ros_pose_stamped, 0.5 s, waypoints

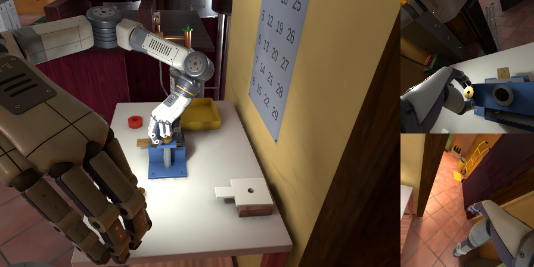R 624 -35 399, 0 0 -100, 100 0 0, 96, tips 15 -12 123, 21 106 124, 4 106 125, -13 107 122, -28 104 102. L 446 436 126, 1 0 -100, 52 86 0, 37, tips 15 -21 124, 24 -72 125, 6 -73 125, -10 -41 66, -21 -40 59. Base. Camera 785 -161 598, -30 77 -56, 92 38 3
right_pose: {position: {x: 0.6240, y: -0.0354, z: 0.3985}, orientation: {x: 0.707, y: 0.707, z: 0.000, w: 0.000}}
right_gripper: {position: 0.0960}
right_thumb: {thumb_x: 0.0150, thumb_y: -0.0120, thumb_z: 0.1231}
right_index: {index_x: 0.0211, index_y: 0.1056, index_z: 0.1242}
right_middle: {middle_x: 0.0040, middle_y: 0.1063, middle_z: 0.1253}
right_ring: {ring_x: -0.0125, ring_y: 0.1067, ring_z: 0.1216}
right_little: {little_x: -0.0281, little_y: 0.1044, little_z: 0.1022}
left_pose: {position: {x: 0.4461, y: 0.4358, z: 0.1260}, orientation: {x: 0.269, y: 0.963, z: -0.001, w: 0.004}}
left_gripper: {position: 0.0369}
left_thumb: {thumb_x: 0.0147, thumb_y: -0.0206, thumb_z: 0.1241}
left_index: {index_x: 0.0241, index_y: -0.0723, index_z: 0.1251}
left_middle: {middle_x: 0.0065, middle_y: -0.0725, middle_z: 0.1247}
left_ring: {ring_x: -0.0095, ring_y: -0.0405, ring_z: 0.0659}
left_little: {little_x: -0.0213, little_y: -0.0396, little_z: 0.0594}
base: {forward: 0.0000, left: 0.0000, turn_left: 0.000}

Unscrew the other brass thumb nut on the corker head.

right_pose: {position: {x: 0.6238, y: -0.0352, z: 0.3986}, orientation: {x: 0.707, y: 0.707, z: 0.000, w: 0.000}}
left_pose: {position: {x: 0.4461, y: 0.4358, z: 0.1263}, orientation: {x: 0.660, y: 0.751, z: -0.001, w: 0.000}}
left_gripper: {position: 0.0214}
left_thumb: {thumb_x: 0.0147, thumb_y: -0.0306, thumb_z: 0.1241}
left_index: {index_x: 0.0240, index_y: -0.0683, index_z: 0.1251}
left_middle: {middle_x: 0.0065, middle_y: -0.0635, middle_z: 0.1247}
left_ring: {ring_x: -0.0104, ring_y: -0.0401, ring_z: 0.0654}
left_little: {little_x: -0.0209, little_y: -0.0396, little_z: 0.0589}
base: {forward: 0.0001, left: 0.0000, turn_left: 0.000}
